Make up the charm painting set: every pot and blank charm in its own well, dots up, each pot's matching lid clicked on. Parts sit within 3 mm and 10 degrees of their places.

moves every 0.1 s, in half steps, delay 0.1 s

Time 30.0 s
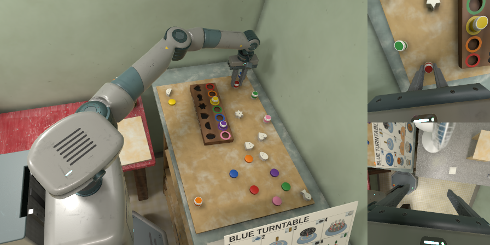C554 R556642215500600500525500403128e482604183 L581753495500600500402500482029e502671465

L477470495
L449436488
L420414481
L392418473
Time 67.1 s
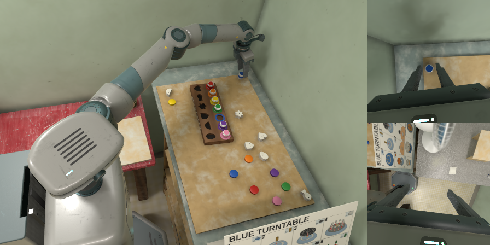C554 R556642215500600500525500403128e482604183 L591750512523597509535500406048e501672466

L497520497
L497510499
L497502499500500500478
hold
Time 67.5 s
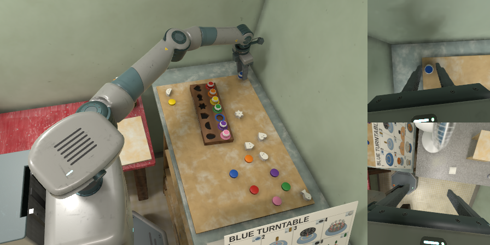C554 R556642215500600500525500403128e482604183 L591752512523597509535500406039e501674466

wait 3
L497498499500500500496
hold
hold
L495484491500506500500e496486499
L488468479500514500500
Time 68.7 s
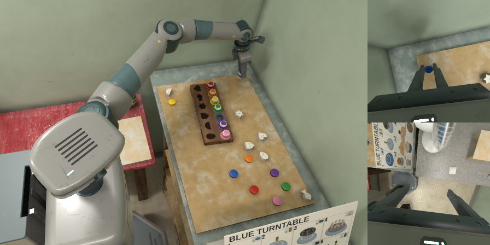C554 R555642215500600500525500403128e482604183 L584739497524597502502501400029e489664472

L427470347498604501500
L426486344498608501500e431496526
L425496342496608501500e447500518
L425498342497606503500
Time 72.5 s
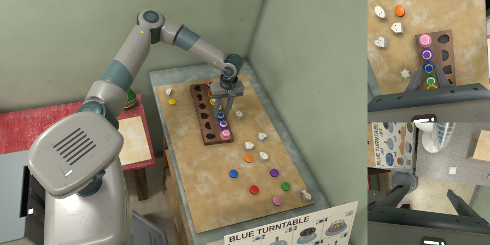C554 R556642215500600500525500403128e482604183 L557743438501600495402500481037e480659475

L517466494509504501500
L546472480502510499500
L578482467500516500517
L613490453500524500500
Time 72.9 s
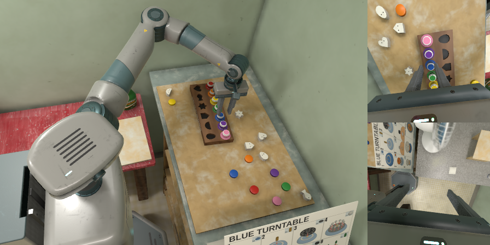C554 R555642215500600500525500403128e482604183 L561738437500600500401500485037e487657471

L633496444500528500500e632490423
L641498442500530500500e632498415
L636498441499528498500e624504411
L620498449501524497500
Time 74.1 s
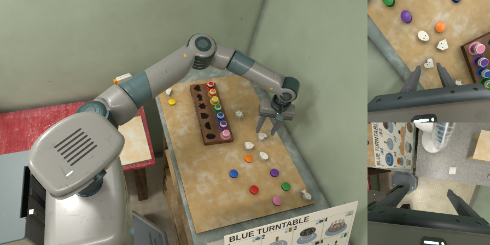C554 R556642215500600500525500403128e482604183 L603748419499600500401499514054e524664445

hold
hold
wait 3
L497498503
hold
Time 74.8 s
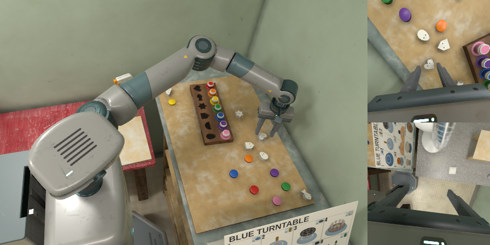C554 R556642214500600500525500403128e482604183 L603749419500600500401500514054e524665445

hold
hold
hold
L496510501
L496520501
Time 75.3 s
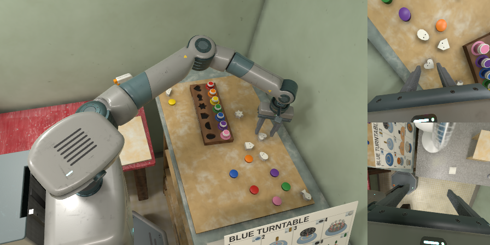C554 R556642214500600500525500403128e482604183 L603749420500600500401500514054e523665446

L496526501
L498522501500502500500
L498514501
L498506501499502498476
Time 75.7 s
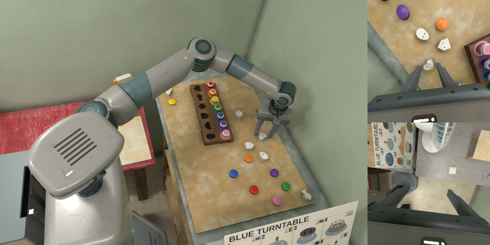C554 R556642214500600500525500403128e482604183 L603753420500600500401500515054e524667446

hold
hold
hold
hold
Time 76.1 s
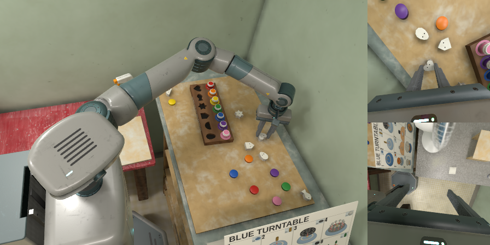C554 R556642214500600500525500403128e482604183 L603754420500600500401500515035e523667446

L498498501500500500493
L498498501500500500504
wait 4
L491486505500496500500
L480468515500492500500
L456438538500480500500
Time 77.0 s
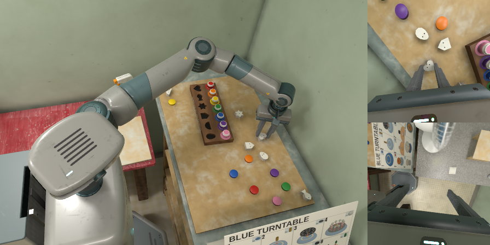C554 R556642214500600500525500403128e482604183 L602752420500600500401500514035e523666447

L429416564500470500500e431446557
L401420589500458500500e404450577
L382442606500450500500e385462585
L374470613499444503500e375480585
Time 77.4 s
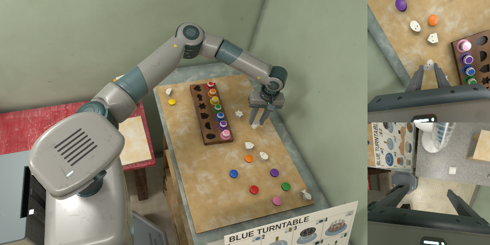C554 R555642214500600500525500403128e482604183 L586739435501600500401501489035e508658459

L370488616499442503500
L370496616499442503500
L369500617501442502500
L369498617500442500500
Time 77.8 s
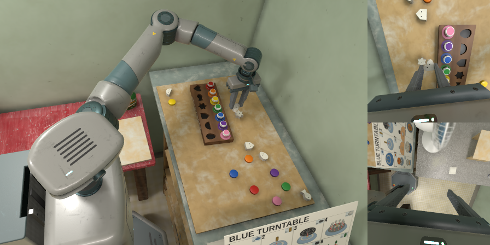C554 R556642215500600500525500403128e482604183 L565738455500600500410500456035e485658472

L370498614500442500500
L375498610501444502500e372526539
L382498606501448502500e379522529
L396500592501454502500
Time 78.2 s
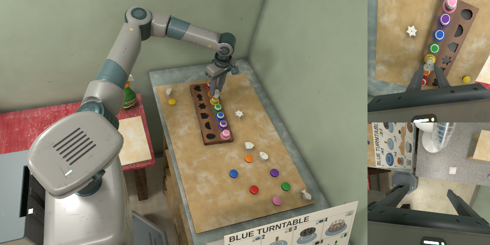C554 R555642215500600500525500403128e482604183 L546738471501600500426500433035e462662480

L411500579501460502500
L431498559501470502500
L450498540501478502500
L470498523
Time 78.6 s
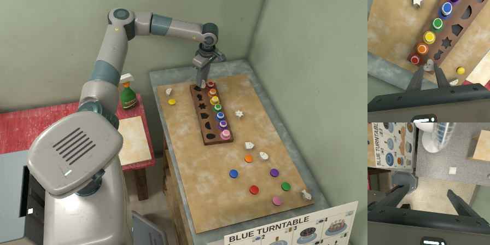C554 R555642215500600500525500403128e482604183 L533739483500600500442500419035e449666482

L485500511502494499500
L493504504
L498508501
hold
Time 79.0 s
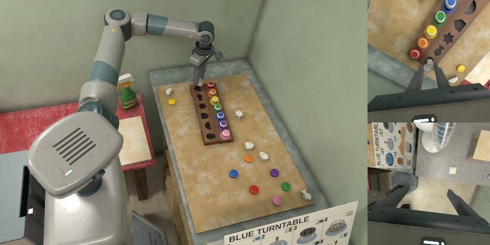C554 R556642215500600500525500403128e482604183 L532740485500600500443500418035e447667482

hold
hold
L497498499
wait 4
L499498496
hold
hold
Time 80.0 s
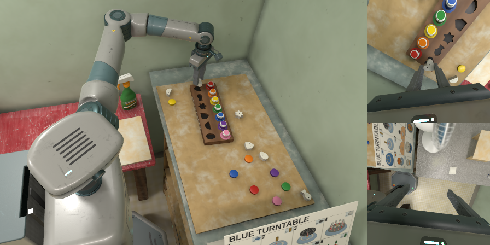C554 R556642215500600500525500403128e482604183 L532740484500600500443500418035e447668482

hold
L499508498
L499520496
L499532498
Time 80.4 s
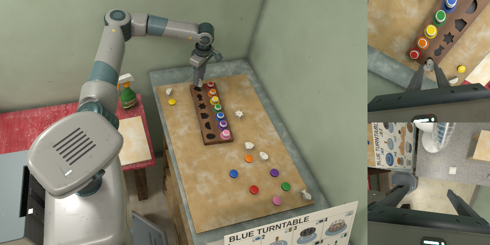C554 R555642215500600500525500403128e482604183 L532742484500600500443500418035e447668482

L499536498
L497534499
L497528499
L497522499
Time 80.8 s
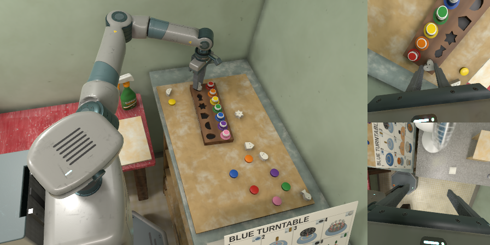C554 R556642215500600500525500403128e482604183 L532747484500600500443500418035e447669482

L497514499
L499508498
hold
hold
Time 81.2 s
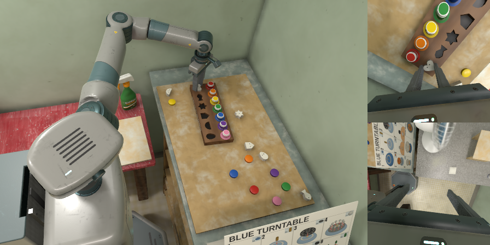C554 R555642215500600500525500403128e482604183 L532750484500600500443501418035e447670482

L497498499500500500510
L497496499498500501508
L497484499
L497470499500500500500
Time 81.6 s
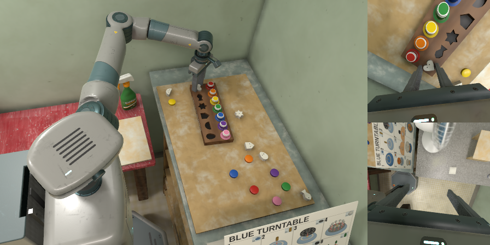C554 R556642215500600500525500403128e482604183 L532749484500600500443500418043e447670482

L493466498502506499500
L484470497500514500500
L462482494500538500500
L439490489500562500497
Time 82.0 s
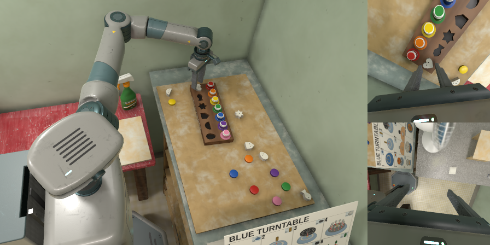C554 R556642215500600500525500403128e482604183 L530744484500600500437500423043e445670482

L413496485500588500500
L398498480500604500500
L392498480500610500500
L394498479501608502500
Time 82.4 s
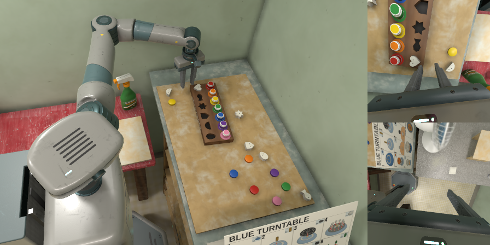C554 R555642215500600500525500403128e482604183 L514744481501600500406501467040e429677482

L406498484499596503500
L421498485499582503500e430542481
L439498489499562503500
L457502491500544500500
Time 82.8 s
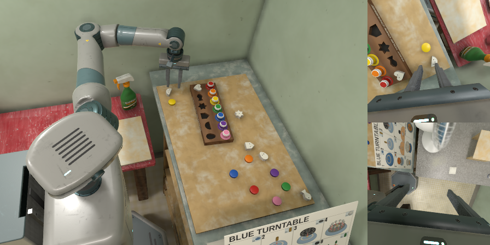C554 R555642215500600500525500403128e482604183 L500744479501600500401500517040e415684479

L473510494500526500500
L484520495500514500500
L492524496
L497524497
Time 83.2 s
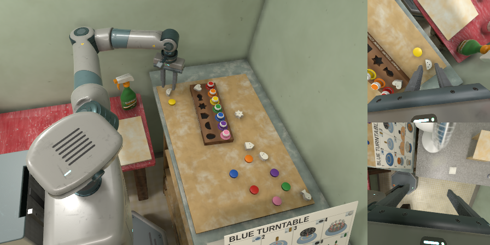C554 R555642215500600500525500403128e482604183 L497747478501600500404500529040e412686478

hold
hold
hold
hold
L497510499
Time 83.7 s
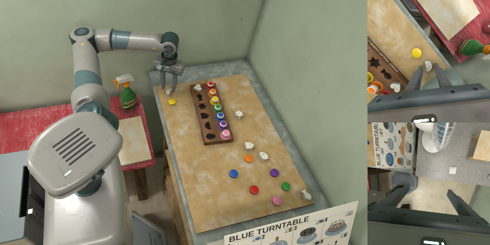C554 R555642215500600500525500403128e482604183 L497749478500600500404500529040e412686478

L497520499
L497524499
L499520498
L499512498
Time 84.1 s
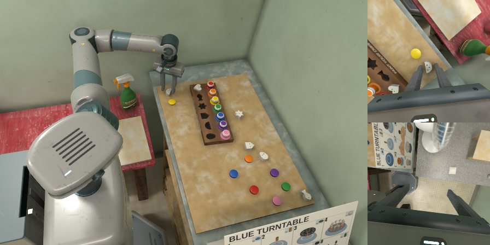C554 R555642215500600500525500403128e482604183 L497752478500600500404500529040e412686478

L499506498500500500477
hold
hold
hold
L497500499500500500493
L497500499500500500504
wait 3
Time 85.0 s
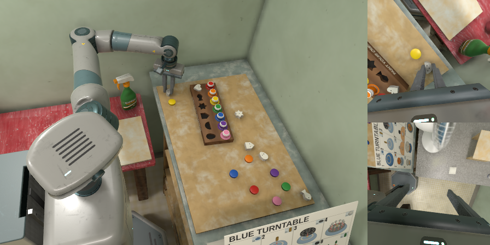C554 R555642215500600500525500403128e482604183 L497753478500600500404500529022e412686478

hold
L499486498
L502470495
L518438477500494500500
L540416455500488500500
L570420419500480500500
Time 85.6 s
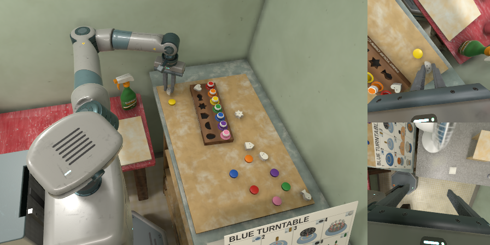C554 R555642215500600500525500403128e482604183 L501744474500600500403500525022e415684479

L596440391500472500500
L614468368500466500500e646412518
L623486359500462500500e668408510
L621494359500462500500e673410498
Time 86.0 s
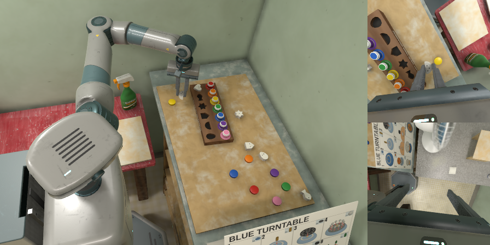C554 R556642215500600500525500403128e482604183 L517738456500600501400499508022e437671482

L616498363497464499500e672422484
L602500379497468497500e652440476
L587500396497472497500e631452470
L567498422497478499500
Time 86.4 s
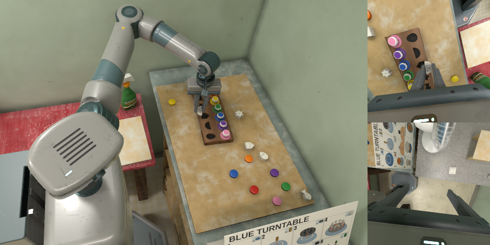C554 R556642215500600500525500403128e482604183 L535738435499600501401499489022e464659479

L547498446499484498500
L527500468
L514500485499496498500
L504504494
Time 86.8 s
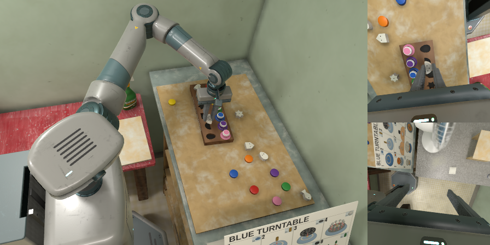C554 R556642215500600500525500403128e482604183 L542738428500600500402500482022e473657476

L499508498
L498508501
hold
hold
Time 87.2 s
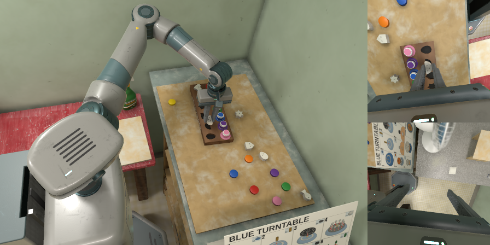C554 R556642215500600500525500403128e482604183 L542740428500600500402500482022e474657476

hold
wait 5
L497510499
L497522499
L497534499
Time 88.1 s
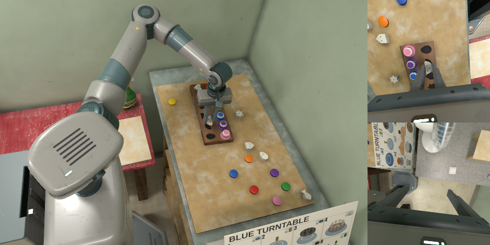C554 R556642215500600500525500403128e482604183 L542741428500600500402500482022e474658476

L498536501
L498534501
L498528501
L497522499
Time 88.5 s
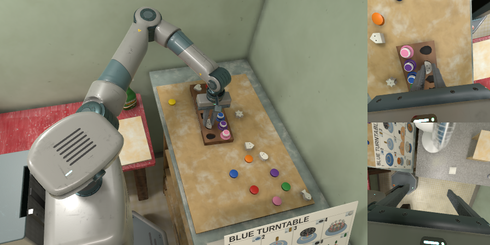C554 R556642215500600500525500403128e482604183 L542747428500600500402500482022e475661476

L497516499
L497510499
hold
hold
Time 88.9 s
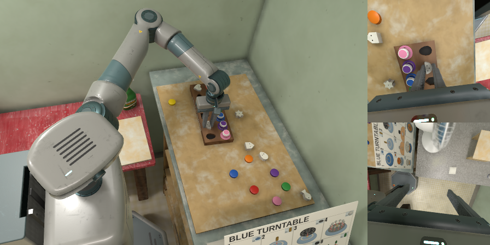C554 R555642215500600500525500403128e482604183 L542749428500600500402500482022e475662476

L498500501500500500510
L500496500500500500508
L500484500e501488497
L505468496e506478494
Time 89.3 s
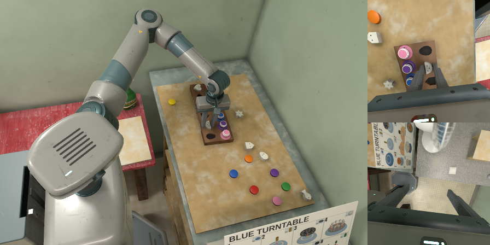C554 R556642215500600500525500403128e482604183 L542749428500600500402500482030e475661476

L523446488
L550432474500502500500
L590442455500506500500
L623464439500508500526
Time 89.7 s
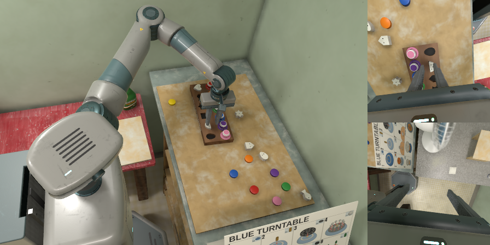C554 R555642215500600500525500403128e482604183 L549740424500600500401500483030e482655473

L644486428500508500500e644478421
L648496426500508500500e642488414
L635498431499508498500e623494416
L615502442
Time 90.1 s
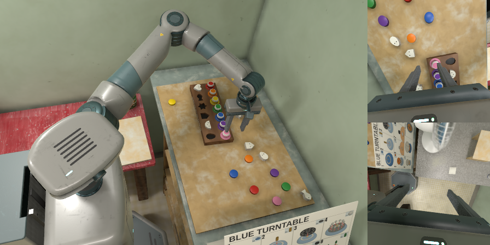C554 R556642214500600500525500403128e482604183 L576738411499600500401499488056e505653459

L586512456501506497500
L562528471
L537546483
L518556492
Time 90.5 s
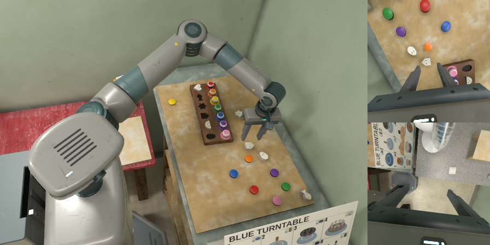C554 R556642214500600500525500403128e482604183 L586742406499600500401499490056e516655451

L506548498
L500532500
L498516501
hold
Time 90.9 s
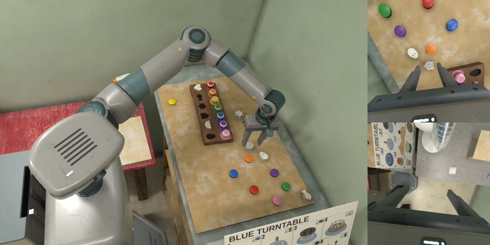C554 R556642214500600500525500403128e482604183 L587749406500600501400500490056e518659450

hold
hold
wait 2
L499508503
L498518501499502498500
